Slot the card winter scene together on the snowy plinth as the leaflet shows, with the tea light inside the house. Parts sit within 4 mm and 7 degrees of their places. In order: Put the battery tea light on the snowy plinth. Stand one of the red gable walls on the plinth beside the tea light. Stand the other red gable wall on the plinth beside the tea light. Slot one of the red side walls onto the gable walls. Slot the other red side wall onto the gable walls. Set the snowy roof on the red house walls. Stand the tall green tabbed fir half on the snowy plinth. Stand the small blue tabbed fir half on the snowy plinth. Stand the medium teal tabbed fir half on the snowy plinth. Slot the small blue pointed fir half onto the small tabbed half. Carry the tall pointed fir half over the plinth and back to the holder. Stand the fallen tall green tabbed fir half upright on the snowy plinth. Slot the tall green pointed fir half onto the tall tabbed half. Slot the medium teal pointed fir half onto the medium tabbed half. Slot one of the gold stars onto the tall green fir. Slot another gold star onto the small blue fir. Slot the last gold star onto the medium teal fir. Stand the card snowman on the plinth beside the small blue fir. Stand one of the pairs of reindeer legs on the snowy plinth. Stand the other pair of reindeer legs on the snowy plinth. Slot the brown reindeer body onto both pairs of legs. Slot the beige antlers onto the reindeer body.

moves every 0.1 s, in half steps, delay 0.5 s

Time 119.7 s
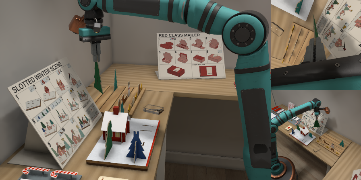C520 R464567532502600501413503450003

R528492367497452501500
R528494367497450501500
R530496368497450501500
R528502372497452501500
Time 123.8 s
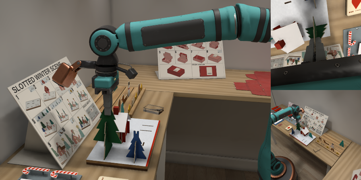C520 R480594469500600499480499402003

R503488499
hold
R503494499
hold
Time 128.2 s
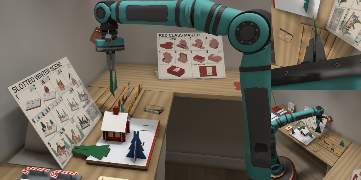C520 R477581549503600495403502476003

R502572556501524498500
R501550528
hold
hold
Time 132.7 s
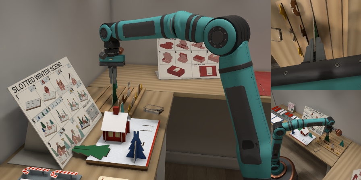C520 R476604581502600495402503520003

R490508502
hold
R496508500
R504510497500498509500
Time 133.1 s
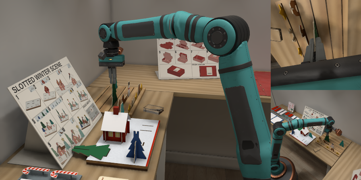C520 R476605581504600495402505520003

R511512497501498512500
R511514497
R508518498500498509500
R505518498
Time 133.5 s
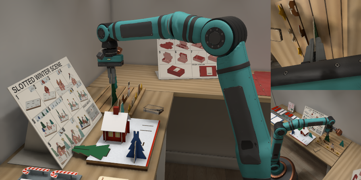C520 R475605581505600495402506521003

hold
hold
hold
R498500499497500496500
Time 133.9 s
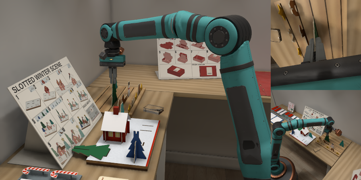C520 R476605581500600496402501521003

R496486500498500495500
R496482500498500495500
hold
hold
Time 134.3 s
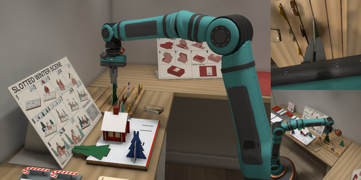C520 R477605581499600496402500520003

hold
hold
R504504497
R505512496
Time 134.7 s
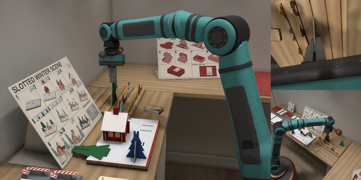C520 R476603581502600494402503520003

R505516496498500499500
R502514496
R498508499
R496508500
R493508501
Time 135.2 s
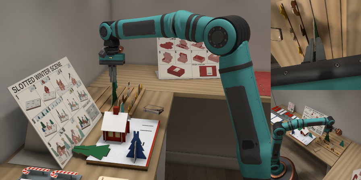C520 R476603581502600494402503520003

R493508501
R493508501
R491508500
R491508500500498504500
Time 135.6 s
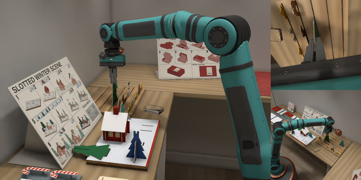C520 R477605581503600495402504520003

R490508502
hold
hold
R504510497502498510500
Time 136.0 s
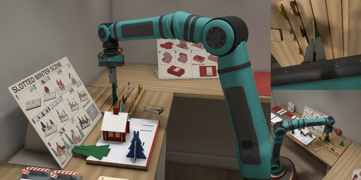C520 R476605581504600494402506521003

R509512496
R512514495502498513500
R509516496
R506518497
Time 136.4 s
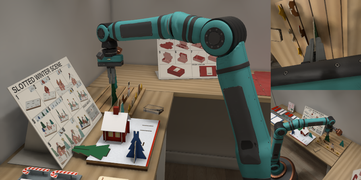C520 R475605581505600494403506521003

hold
hold
R499500497497498496500
R496486498497498494500
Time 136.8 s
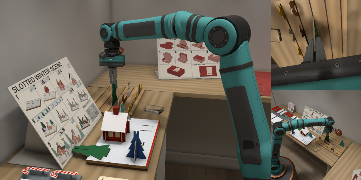C520 R476605581501600495402502521003

R496482498
R499482497499500497500
hold
hold
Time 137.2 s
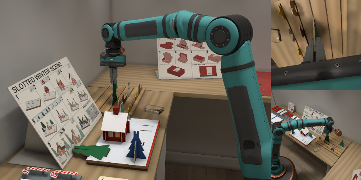C520 R477605581499600495402500521003

hold
R501502498
R503506499
R503510499
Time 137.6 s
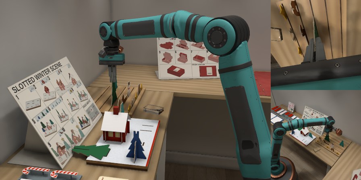C520 R476603581502600494402503520003

R501510498
R499506497
R496502498
R494500499
R491500500
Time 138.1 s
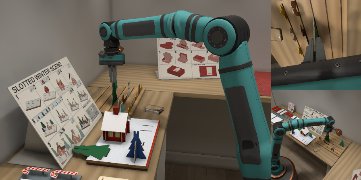C520 R476604581502600494402504520003

R491500500
R494500499
hold
hold
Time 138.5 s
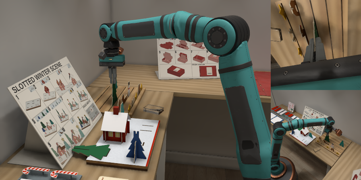C520 R476605581503600494402504520003

R502500496502500505500
R509504496502500508500
R512506495503500511500
R512506495
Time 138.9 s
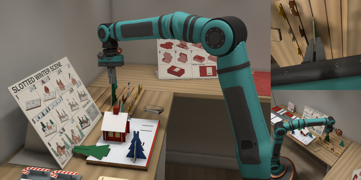C520 R475605581504600494402505520003

hold
hold
hold
hold
R502496496500500500519
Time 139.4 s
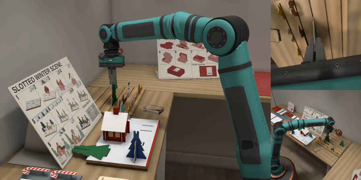C520 R476606581501600494402502520003

hold
hold
hold
hold
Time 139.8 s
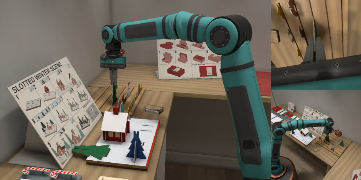C520 R477607581499600495402500520003

hold
hold
R501470498
R499438497
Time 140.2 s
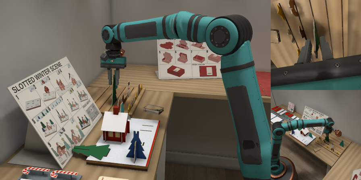C520 R477607581499600495402500520022

R499398493500494500500
R499378486500486500500
R496384473500474500500
R494406465502462501500
R491436457500454500500
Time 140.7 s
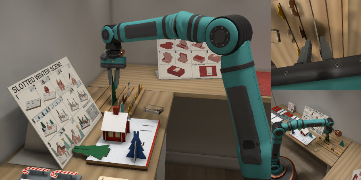C520 R477606581499600495402500520022

R492454455500450500500
R491470454500450500500
R492476455500450500500
R492482455502450501500
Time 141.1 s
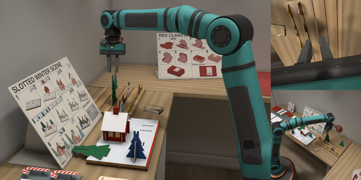C520 R476589579499600495401500514022

R491484454500450500500
R492488455500450500500
R492492455500450500500
R492496455500450500500
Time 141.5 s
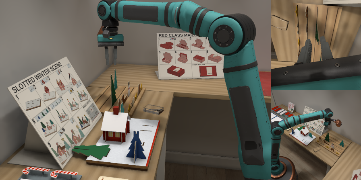C520 R475580572501600495401500486022

R492496455499452502500
R492498455499452502500
R492498455499452502500
R492500455502450501500
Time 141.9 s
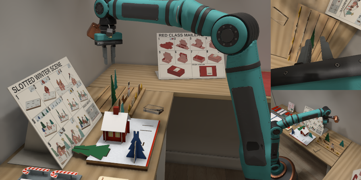C520 R474577565502600496409500458022

R492502455502450501500
R491504454500450500500
R490504456499450502500
R491504457499452502500
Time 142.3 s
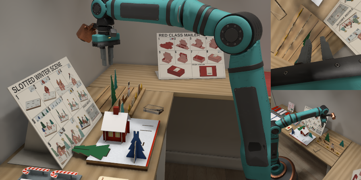C520 R472577558503600497425500434022

R491504457499452502500
R494506456500452500500
R491506457500450500500
R491508457500450500500
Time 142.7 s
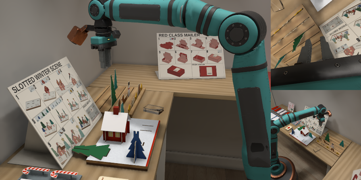C520 R471578551504600498447501415022

R491508457499450502500
R491508457499450502500
R492508455499450502500
R492510455500452500500
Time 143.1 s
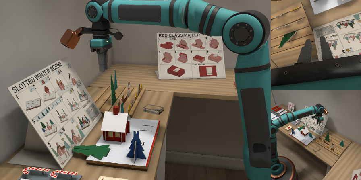C520 R469579544503600499473500404022

R493510458500454500500
R494506469499468502500
R497502485499482502500
hold
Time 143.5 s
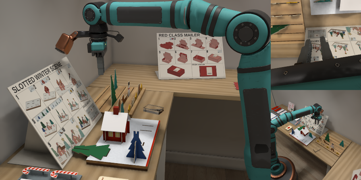C520 R468580537503600500502500400022

hold
hold
hold
hold
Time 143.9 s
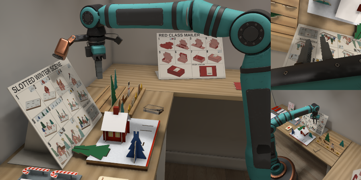C520 R466582530503600501526500403022

R504498500
hold
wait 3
R499500486500484500500
R495504472500468500500
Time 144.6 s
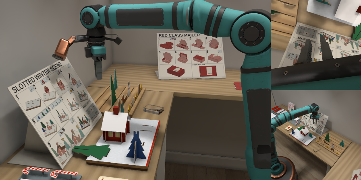C520 R466582529503600501530500405022

R492508460500454500500
R490510456500450500500
R491510457499450502500
R491510457499450502500
R492510455499450502500
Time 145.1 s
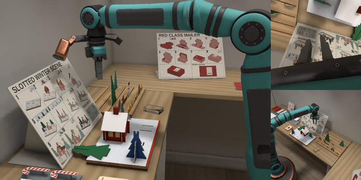C520 R466583529503600501531500405022

R492510455500450500500
R491510457500450500500
R491512457498452499500
R491512457497452501500
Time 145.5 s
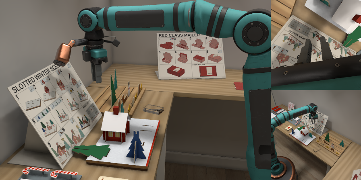C520 R465584524502600502553500415022

R491514457497452501500
R491512457499450502500
R491514457500450500500
R492514455500450500500
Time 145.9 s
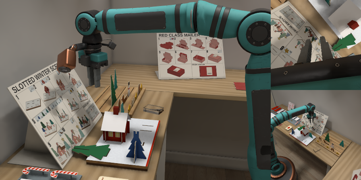C520 R463587515501600502578500437022

R492514455500450500500
R493514458498450499500
R491516457498450499540
R493518458498452499540
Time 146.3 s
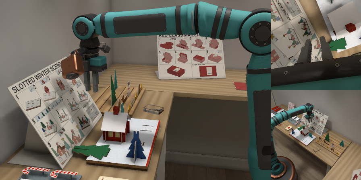C520 R461589508501600501592500461022

R491520457499452502532
R492520455499452502500
R491520457499450502500
R491522457498450499500
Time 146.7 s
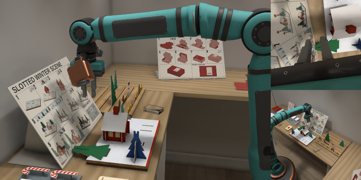C520 R460592501500600502599500490022

R493524458498450499500
R493528458498450499500
R494530456500450500500
R492534455500450500500
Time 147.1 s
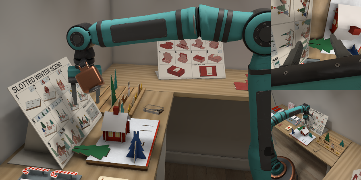C520 R458595494500600501598500518066

R493540458500452500500
R491548457498452499500
R492558460498452499500
R494570465498458499500
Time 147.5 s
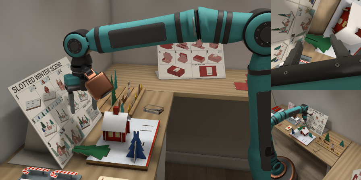C520 R457599488500600501591500542066

R496574473500468500500
R500556484
hold
hold
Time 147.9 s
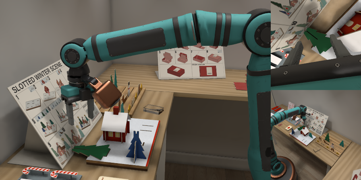C520 R456605480500600501575500566066

hold
hold
hold
hold
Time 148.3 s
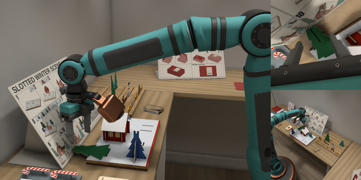C520 R454618474500600500557499582066

hold
R501498503
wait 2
R504520502
R504542502
R504558502
R502554501
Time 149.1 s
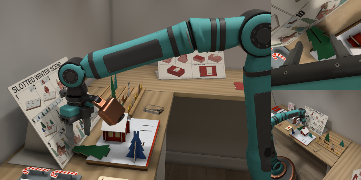C520 R454619474500600500557500582066

R503536499
hold
hold
R502498501500500500479
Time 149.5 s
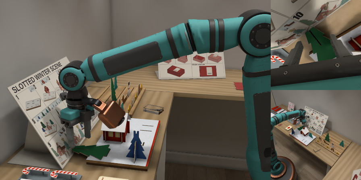C520 R454624474500600500557500582066

hold
hold
hold
hold
